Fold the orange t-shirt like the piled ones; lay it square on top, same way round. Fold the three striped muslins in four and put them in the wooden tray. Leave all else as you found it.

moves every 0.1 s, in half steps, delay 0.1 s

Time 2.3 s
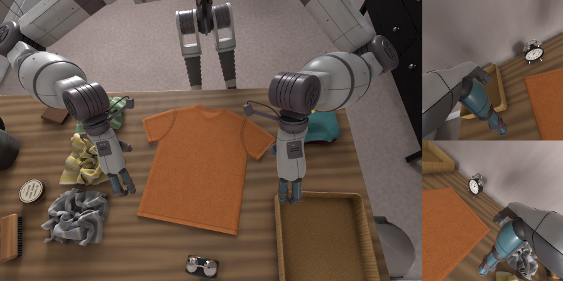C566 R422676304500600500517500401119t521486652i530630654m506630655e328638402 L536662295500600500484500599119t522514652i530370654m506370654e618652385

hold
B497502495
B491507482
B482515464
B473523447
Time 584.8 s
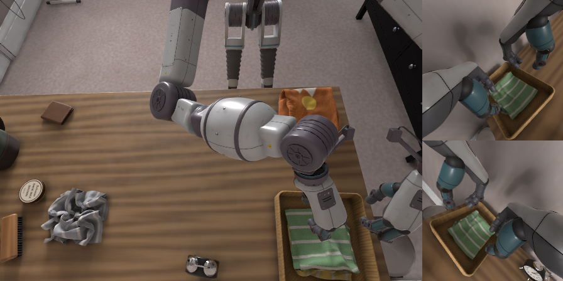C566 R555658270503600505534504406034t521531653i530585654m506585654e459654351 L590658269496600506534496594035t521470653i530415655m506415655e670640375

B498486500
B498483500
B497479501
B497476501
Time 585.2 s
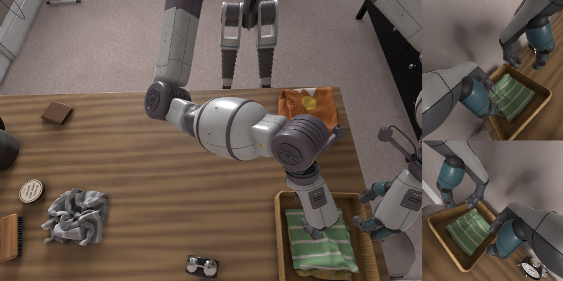C566 R551658271503600505534504406034t521531653i530585654m506585654e454654351 L586658270496600506534496594035t521470654i530415655m506415655e665640375

B497473501
B497470500
B497468500
B496465500
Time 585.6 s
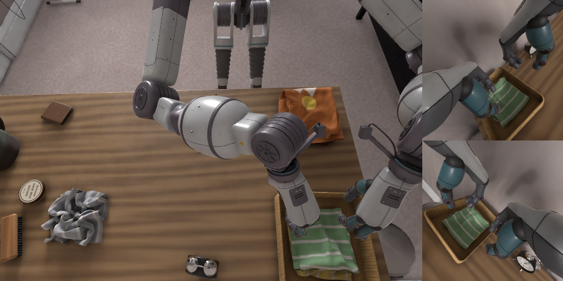C566 R542658272503600505534504406034t521531653i530585654m506585654e444654352 L577658271496600506533496594035t521470654i530415655m506415655e655640377

B496463501
B495461501
B495460501
B495459500
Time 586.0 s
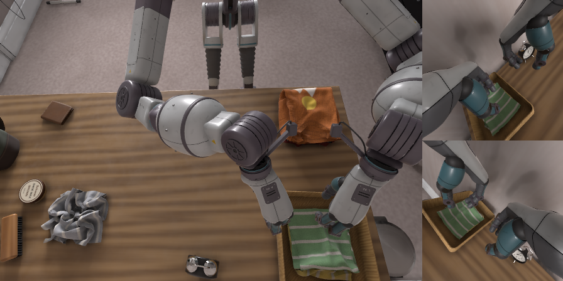C566 R526658273503600505534504406034t521531653i530585654m506585654e430654354 L561658273496600506533496594035t521470654i530415655m506415655e640640379

B496458501
B496458501
B495457501
B495457500
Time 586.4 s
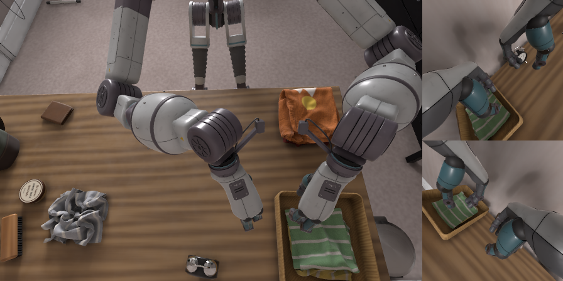C566 R510658275503600505535503406034t521531653i530585654m506585654e413654355 L544658275496600506533496594035t521470654i530415655m506415655e624640381

B495458500
B495459501
R501500499 B495459501
B496460501
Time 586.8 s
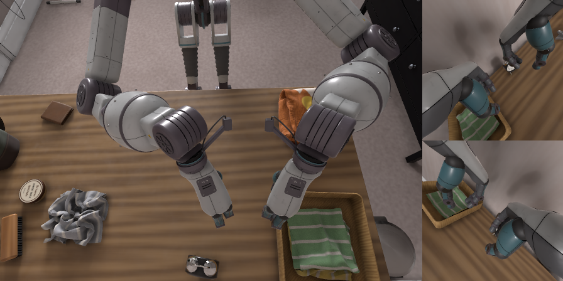C566 R493658277503600505535503406034t521531653i530585654m506585654e397654357 L527658277497600506533496594035t521470654i530415655m506415655e607640383

B496462500
B496464500
B496466501
L501500501 B496469501
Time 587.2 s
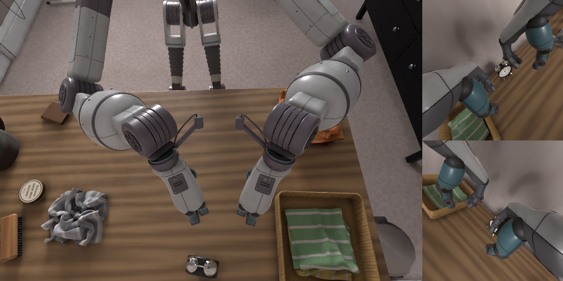C566 R478658278503600505535503406034t521531653i530585654m506585654e381654359 L512658278497600506533496594035t521470654i530415655m506415655e592640384

B497471501
B497474500
B497477500
B498481500
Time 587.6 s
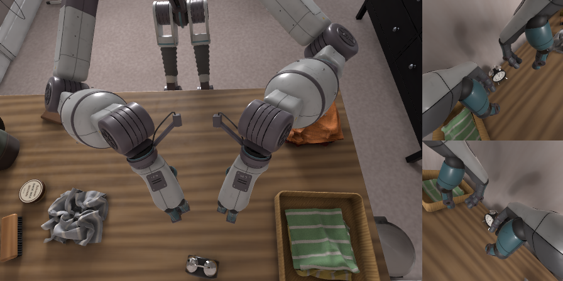C566 R466658280503600505535503406034t521531653i530585654m506585654e370654360 L501658280496600506532496594035t521470654i530415655m506415655e580640386

B498484500
L503500500499500501500 B499487501
B499491500
B499494500
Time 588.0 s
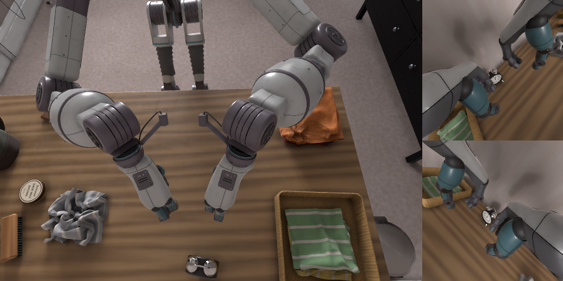C566 R460658281503600505535503406034t521531653i530585654m506585654e363654360 L494658280496600505533496594035t521470654i530415655m506415655e573640387

hold
hold
hold
hold
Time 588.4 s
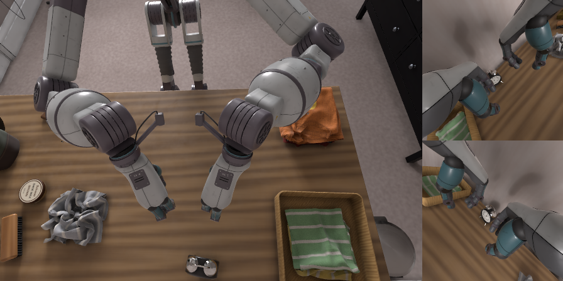C566 R458658281503600505535503406034t521531653i530585654m506585654e362654361 L493658281496600505532497595035t521470654i530415655m506415655e572640387

hold
hold
hold
hold
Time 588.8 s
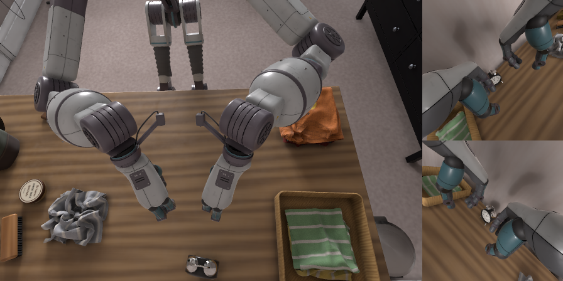C566 R458658281503600505535504406034t521531653i530585654m506585654e362654361 L493658281496600505533497595035t521470654i530415655m506415655e572640387

R490502496500498500500t500501500i500501500 L486502503t500498500i500501500m500501500
R480504492501494501500 L470506505497502500500t500497500i500502500
R464508485503490503500t500506499i500497500m500498500 L449510509496504501500t501493498i500505499m500502499
R456510479503488503500t500501500i500500501m500499500 L437512511493506502500t500499500i500501500m500501500
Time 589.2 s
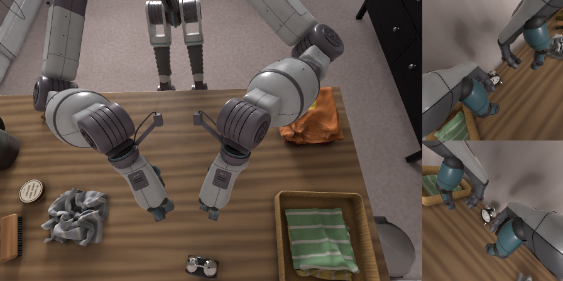C566 R456658280503600505537504407034t521531653i530586654m506585654e360654361 L490659281496600504533497594032t521468653i529416655m506415655e571641387

R446514475504486504500t500501500i500501500 L424514515493506502500m500501500
R442514474504484504500t501507499i500496499m500497500 L415516515493508502500
R440512473504482504500t500499500i500498500m500499500 L411514517493508502500
R439514474503482506500 L411516517493508502500e467520482
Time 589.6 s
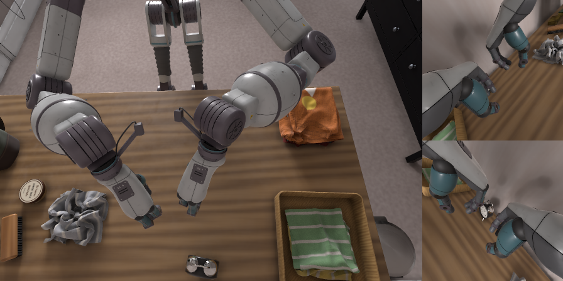C566 R446661276499600508545507411028t522535653i530584654m506584654e355653362 L476661284495600500537502593030t521467653i529417655m506417654e566645384

R437514473503482506500 L413516518493506502500e467518482
R439514474504484504500 L411516517492506503500
R439514471504484504500 L411516517492508503500
R440514473504482504500 L413516515492508503500
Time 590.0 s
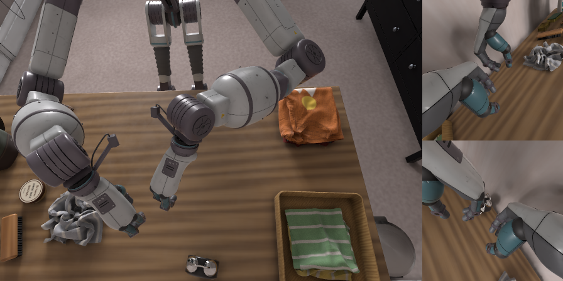C566 R434663271495599510556511418030t521533653i530584655m506583654e349650362 L458664287494600495541507591030t521467653i529417655m506417654e559649380

R440514473504482504500 L414516517493508502500
R439512474504484504500 L413516518493508502500
R439514474503484506500 L411516517492506503500e453520482
R439512474503482506500 L411516517490506502500
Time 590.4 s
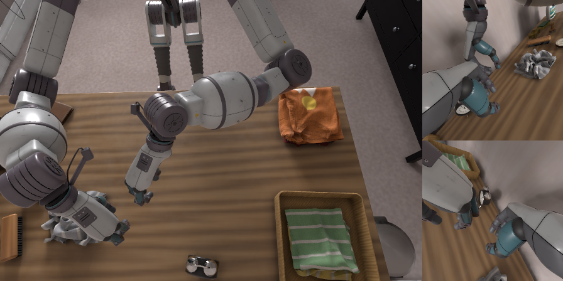C566 R423666266491599512564515424030t521533653i530584655m506583654e346648362 L443667290492599491545511588030t521467653i529417655m506417654e550654377

R439514474503482506500 L413518515490508502500
R439516474506484506500 L414520514492508503500
R440520475504482507500 L415524510492508503500
R442522477504482507500 L415528507490508504500e449524492
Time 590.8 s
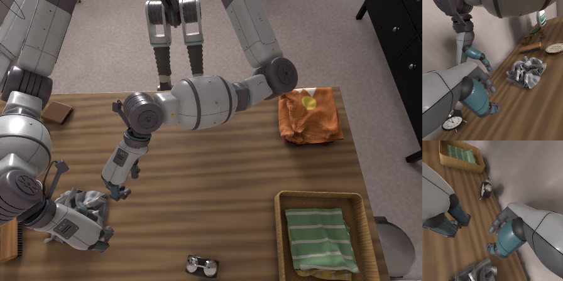C566 R409669260486598513573520434030t521533653i530584655m506583654e344644361 L423671293490598485550518585030t521467653i529417655m506417654e540659374

R445530482504480507500 L418536501489508506500e452526495
R445534485506480508500 L421540498490508507500
R450542491506478511500 L422546494490510507500
R455544492506480511500 L425546491489510509500
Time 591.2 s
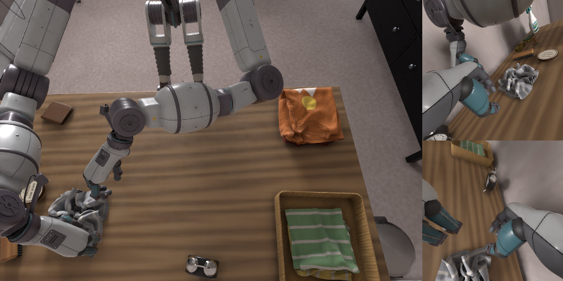C566 R398675257479597514580525445030t521533653i530584655m506583654e344641360 L407677293486597479553525581030t521467653i529417655m506417654e529664372

R460554498506480511500 L428550488489510509500
R463556501506480511500 L428550488487508510500
R469552503504480513500 L432546490489508509500e458528509
R473548505506482511500 L440542490490508507500e463522506
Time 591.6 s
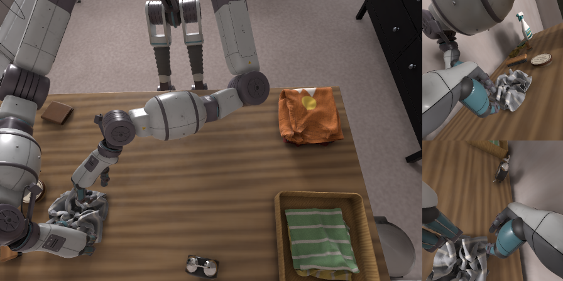C566 R389685256470594515585534459030t521533653i530584655m506583654e345641359 L391686291479594474557534575030t521467653i529417655m506417654e519671374

R480538506504486510500 L453530491492506506500e470514505
R486528503503490506500 L467526496493504504500
R493514502 L483512497
hold
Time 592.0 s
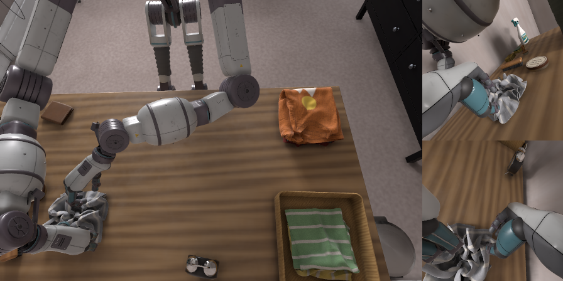C566 R384693257462592514586540468030t521533653i530584655m506583654e346641359 L381693289475592469559540571030t521467653i529417655m506417654e512674375

hold
hold
hold
R500500500501500501500
hold
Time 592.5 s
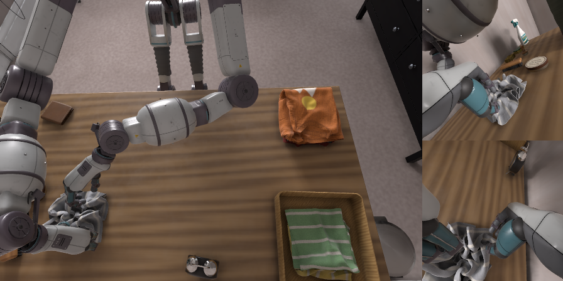C566 R384693257462592514586540469030t521533653i530584655m506583654e346641359 L380693289474591469559541570030t521467653i529417655m506417654e512675375

hold
hold
R500504500 L501506499
R500510500 L501512499
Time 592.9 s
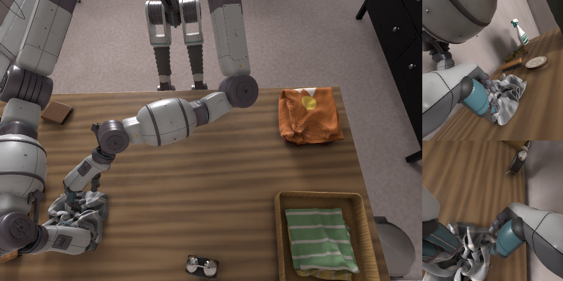C566 R384693257462591514586541469030t521533653i530584655m506583654e347641359 L380693289474591469559541570030t521467653i529417655m506417654e512675375

R503518500 L501518499
R503522500 L499522499
R506526500 L499528499
R503530500 L499530499
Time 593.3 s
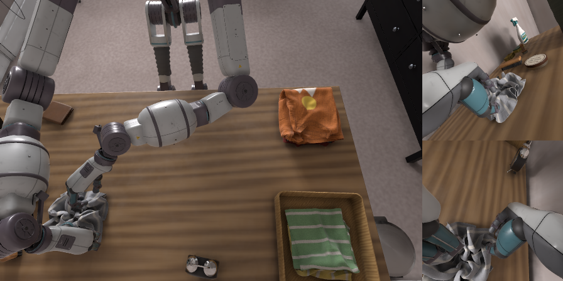C566 R384697257462591514586541469030t521533653i530584655m506583654e348642359 L380697289474591469559541570030t521467653i529417655m506417654e512676376

R506530500497500500500e499508504 L501530499
R503530500 L504530496
R500526503 L507526493
R494526503 L511522491501500501500
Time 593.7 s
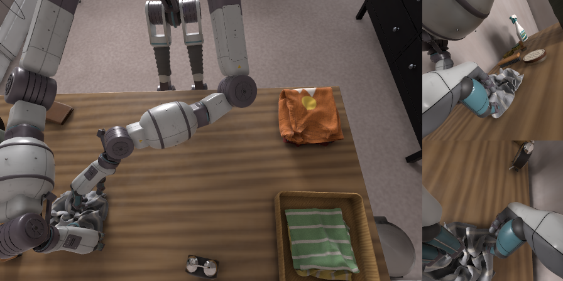C566 R385703257461591513586541469030t521533653i530584655m506583654e348644360 L381703288474591469559541570030t521467653i529417655m506417654e511678378

R492518503 L511514491
R492512503 L510510493
hold
R499502501 L501502499
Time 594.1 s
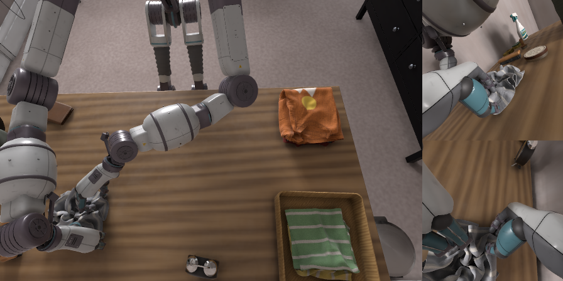C566 R384706257462591513586541469030t521533653i530584655m506583654e348646361 L383706287474591469558540570030t521467653i529417655m506417654e512678379

hold
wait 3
R499502499 L500502500
R497504500 L499504499
R499506501 L499506499
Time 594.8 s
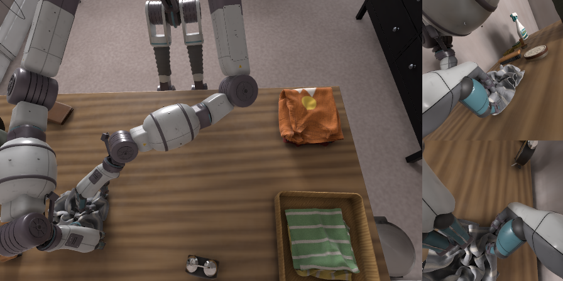C566 R383706257462591513586541469030t521533653i530584655m506583654e347646361 L383706287474591469558540570030t521467653i529417655m506417654e512678379

R499504501 L499504499
R499504501 L499504499
R497504500 L499504499
R497506500
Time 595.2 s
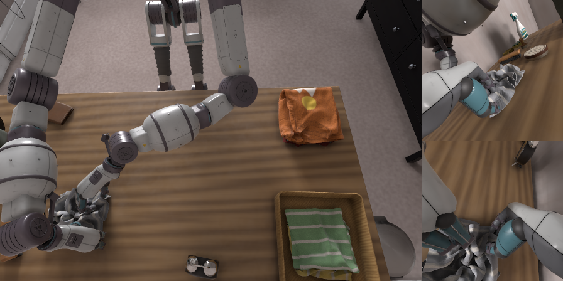C566 R383707258462591513586541469030t521533653i530584655m506583654e347646361 L382707286474591469558540570030t521467653i529417655m506417654e512679379

hold
Lt500501500
R500504500
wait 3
R500504503503500500500 L500504506
R503504506 L502504513497502500500t501502500
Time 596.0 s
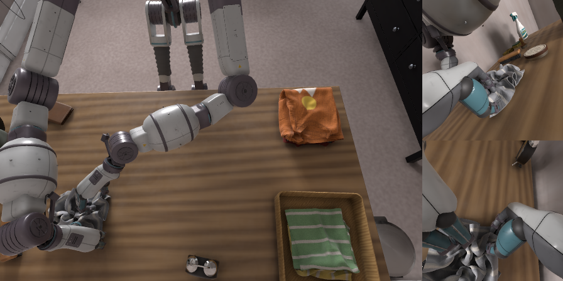C566 R383708258462591513586540469029t521533653i530582655m506583654e347647361 L382707286474591469558540570029t521467653i529417655m506417654e512679379

R506504508 L506506523
R511504511i500502500 L509508528
R513506515500498500500i500503500 L510510535501500499500
R516506515 L510512538t500505501
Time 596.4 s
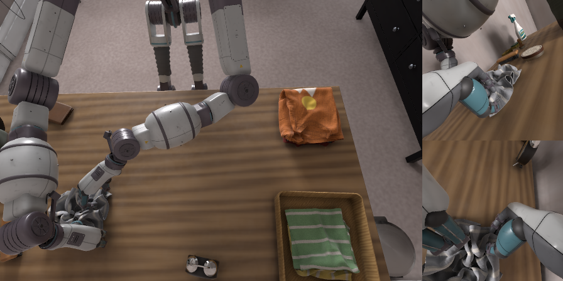C566 R384708259462591514586541469029t521533653i530582654m506583654e347647362 L383707290473591468559541569027t522464652i529417655m506417654e514681381

R516506515500498497500i500504501 L512514539503502497500t500506501
R519508515m500501501 L513516538t500508502
R516508515 L515516537t500511502
R519510515500498500500m500502501 L515518539503502500500t500512503
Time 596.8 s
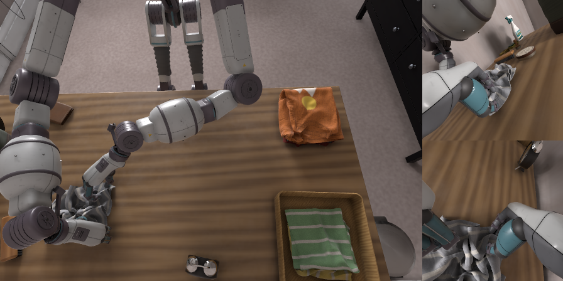C566 R387708262463592513587539470029t521533653i530581654m506582654e345650363 L385708297474592469560540569024t521461651i529417655m506417654e518683384

R519510515i500505502 L515520539t501515503
R520510514501498499500i500506502 L518520539503502497500t501517504
R519510512501498499500 L518522539t501520504
R519512512501498499500i500508502 L518522539503502497500t501522504
